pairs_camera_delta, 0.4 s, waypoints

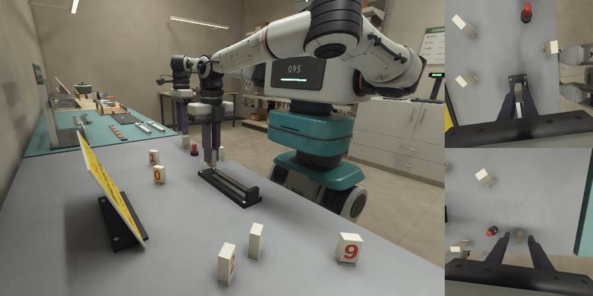R -167 -77 902, -2 95 31, -50 -28 82, 51. L -34 29 657, -2 95 32, 81 -18 56, 17. Base. Camera 303, 2 -95 -32

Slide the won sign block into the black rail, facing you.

R: position x=+13 y=-12 z=+41 rotation rx=+0.7 ry=-16.6 rz=-5.7 | L: position x=+0 y=+14 z=+5 rotation rx=+0.0 ry=+0.5 rz=+0.2 grip=-17
